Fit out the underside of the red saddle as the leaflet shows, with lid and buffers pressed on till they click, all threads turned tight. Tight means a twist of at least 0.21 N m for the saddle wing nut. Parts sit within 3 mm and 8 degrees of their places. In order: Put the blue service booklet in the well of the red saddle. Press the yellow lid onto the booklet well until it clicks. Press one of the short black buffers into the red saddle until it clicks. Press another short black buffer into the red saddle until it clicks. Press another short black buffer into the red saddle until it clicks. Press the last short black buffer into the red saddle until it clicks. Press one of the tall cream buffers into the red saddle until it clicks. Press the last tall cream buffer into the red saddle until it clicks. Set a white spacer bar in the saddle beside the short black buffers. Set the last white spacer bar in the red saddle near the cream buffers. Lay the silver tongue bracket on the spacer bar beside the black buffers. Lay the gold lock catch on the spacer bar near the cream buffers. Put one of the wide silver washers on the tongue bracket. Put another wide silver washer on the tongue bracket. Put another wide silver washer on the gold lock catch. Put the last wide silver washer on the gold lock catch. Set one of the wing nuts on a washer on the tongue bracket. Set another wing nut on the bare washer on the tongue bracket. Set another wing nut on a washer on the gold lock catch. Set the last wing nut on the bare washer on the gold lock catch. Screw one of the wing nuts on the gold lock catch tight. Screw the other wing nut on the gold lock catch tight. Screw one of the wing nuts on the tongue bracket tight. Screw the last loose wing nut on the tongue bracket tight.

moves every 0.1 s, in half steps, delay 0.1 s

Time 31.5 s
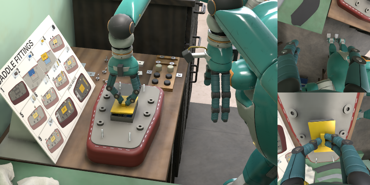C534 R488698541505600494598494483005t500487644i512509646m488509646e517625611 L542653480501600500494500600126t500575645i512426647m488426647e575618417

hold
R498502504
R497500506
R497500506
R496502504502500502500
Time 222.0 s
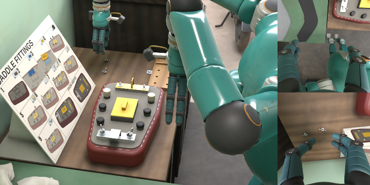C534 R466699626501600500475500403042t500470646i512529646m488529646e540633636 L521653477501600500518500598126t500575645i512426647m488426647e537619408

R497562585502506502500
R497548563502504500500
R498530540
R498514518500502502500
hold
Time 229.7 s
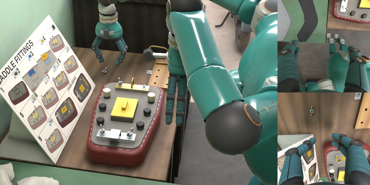C534 R473700605501600501600499493042t500470645i512529647m488529647e540634636 L521653477501600500518500598126t500575645i512426647m488426647e537619408

R482544560500402502500
R482550560500408500500
R485544550500430500500
R490532535500456502500
R494516517500478502500
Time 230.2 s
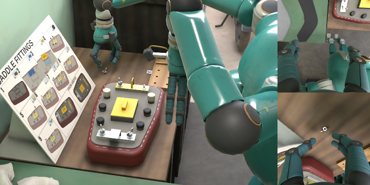C534 R469712620501600501573499569042t500470645i512529647m488529647e540643639 L521653477501600500518500598126t500575645i512426647m488426647e537619408

hold
hold
hold
hold
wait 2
R502518500
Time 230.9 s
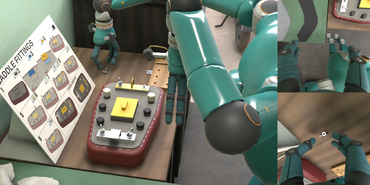C534 R468714622500600501566499575042t500470645i512529647m488529647e540644639 L521653477501600500518500598126t500575645i512426647m488426647e537619408

R502538500502498500500
R502544500
R500534500500500500500
R500520500
hold
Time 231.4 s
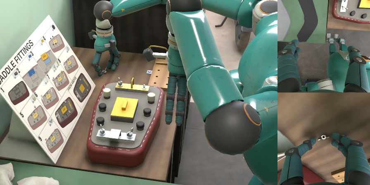C534 R468721622500600502565499576042t500470645i512529647m488529647e539648639 L521653477501600500518500598126t500575645i512426647m488426647e537619408

R500504500
hold
Rm500501500
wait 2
R500498500t500508500i500491500m500492500
R500494500t500512500i500488500m500489500
Rt500506500i500495500m500495500
Rt500504499i500497499m500497499
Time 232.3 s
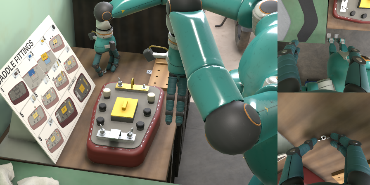C534 R468722622500600502565499576036t500473645i512526647m488526646e539648639 L521653477501600500518500598126t500575645i512426647m488426647e537619408

Rt500503498i500497498m500499499
Rt500504499i500495499m500497500
Ri500495499
Rm500498500
R502496498
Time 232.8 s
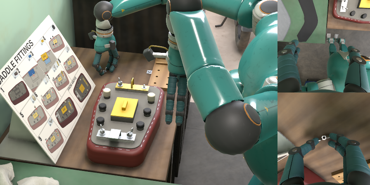C534 R468721622500600501565499576025t500479645i512522647m488519646e540648639 L521653477501600500518500598126t500575645i512426647m488426647e537619408

R509476489t500504499i500495499
R517452476500504500500m500499500e509464507
R529430455500510500500
R543418435500516498500
R552414424500520498500
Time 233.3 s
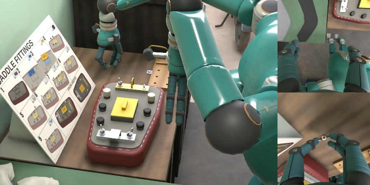C534 R473710615500600502569499572024t500479645i512522647m488518646e542641641 L521653477501600500518500598126t500575645i512426647m488426647e537619408

R556416419500522498500
R559428411498524498500
R564442404498526498500
R569466398500526498500
R571486394500524498500e487474477
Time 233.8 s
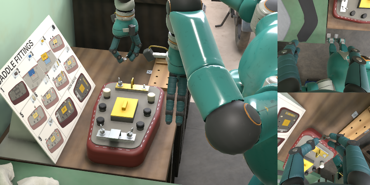C534 R489690592500600501583499556024t500479645i512522647m488518646e545629641 L521653477501600500518500598126t500575645i512426647m488426647e537619408

R565504398498520500500e483480474
R559518413498516500500
R540530441500510498500
R519538472
R505524491
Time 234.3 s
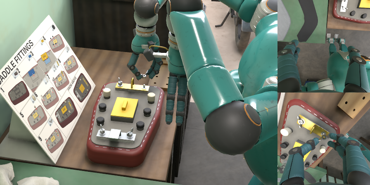C534 R504694570500600502590499543024t500479645i512522647m488518646e540626634 L521653477501600500518500598126t500575645i512426647m488426647e537619408

R502508498
R500500500498500500500
hold
hold
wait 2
R498510498504500498500
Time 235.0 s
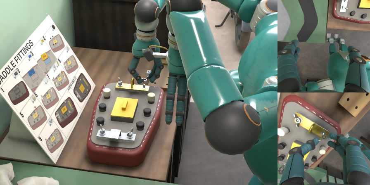C534 R504696569501600501590499543024t500479645i512522647m488518646e540627634 L521653477501600500518500598126t500575645i512426647m488426647e537619408

R496520496506500497500
R496524496
R496520500
R498512502
R500504500i500493498
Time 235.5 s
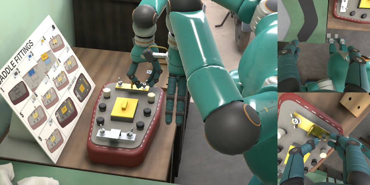C534 R503701569502600503590497543024t500479645i512523647m488518646e538629632 L520653477501600500518500598126t500575645i512426647m488426647e537619408

hold
hold
hold
Rt500501500i500497500 L498478514500502500500t500492500i500509500m500509500
R500500500t500501500i500500501 L493456531500506500500t500488500i500512500m500512500
R498498502t500498500i500502500m500502500 L488440556500512500500t500489500i500511500m500511500
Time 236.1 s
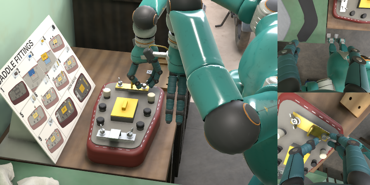C534 R503701569502600503590497543024t500480645i512522647m488518646e537629632 L521651478501600500518500598126t500574646i512428647m488428647e536619409

Rt500497500i500503500m500503500 L484434576500520500500t500491499i500511499m500511499e440462579
R500498500t500496500i500504499m500505500 L483428586500526500500t500493500i500511500m500511500e457442587
R500494500t500493500i500506499m500509500 L482430591500528500500t500494500i500511500m500511500e481426587
R498478500t500494500i500504499 L478438591500532500500t500494500i500512500m500512500e495426585
R490462505500496500500t500495500i500502500m500506501 L471456586502534502500t500493500i500512500m500512500e493446581
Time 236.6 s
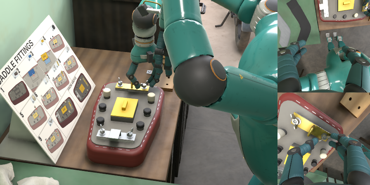C534 R503700569502600503590497543033t500475645i512527647m488522646e538629632 L516634497501600499537500593095t500558646i512447647m488447647e524606430

R466460518500476500500 L462514560502536502500t500493500i500512500m500512500e479492549
R439466531498454500500 L453574533500536500500t500492500i500512500m500512500e466532518
R426486536496442500500m500501500 L452604517500538500500t500491500i500512500m500512500e462550502
R426504538498442500500 L456608517502538500500t500491500i500511500m500511500e466552498
R443514532498456502500 L462606518502538502500t500491500i500505500m500505500
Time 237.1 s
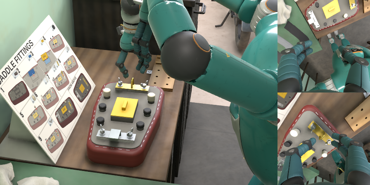C534 R492692575501600502574498567042t500470645i512529647m488528647e538628632 L506642512501600499566500576067t500548646i512464647m488464647e518605442

R462518522498472502500 L464606516500538502500t500491500i500504500m500504500
R481512510500486502500 L461608514500538500500t500488500
L459608515500536500500t500496499i500505499m500505499e471556509
L460608517502532502500t500485497i500514497m500514497e475552511
L462606516502530502500t500498500i500501500m500501500e475560511
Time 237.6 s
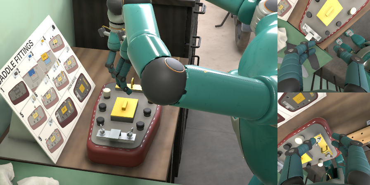C534 R483695580501600501557499582042t500470645i512529647m488529647e536632631 L496668516502600499586499551047t500535646i512470647m488470647e509620444

R500500500 L464604516500528500500t500487497i500507498m500507498e475562515
L464604516500524500500t500502501i500493501m500493501
L467584514500518502500
L477564509500512502500
L489542505t500503501i500497501m500497501
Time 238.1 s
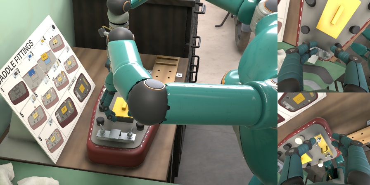C534 R483695580500600502557499582042t500470645i512529647m488529647e536632631 L486698520501600499597499526036t500527645i512474646m488474646e503635448

L498526502
L500520500
L500518500
L500516500
L500518500
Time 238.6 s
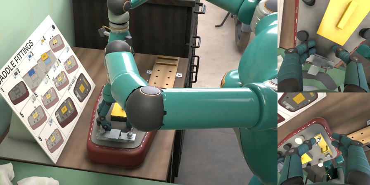C534 R483695580500600502557499582042t500470645i512529647m488529647e536632631 L484706521501600500597500524042t500530646i512471647m488471647e502639449

hold
L500518500500500498500
hold
hold
hold
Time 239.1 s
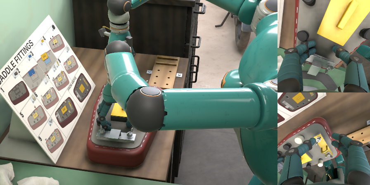C534 R483695579500600502557499582042t500470645i512529647m488529647e536632631 L484706521500600500597500524042t500530645i512471646m488471646e502640449

Lm500499501
Li500499501
R496498500
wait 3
R498512500
R498526502
R498528504 Lt500500501
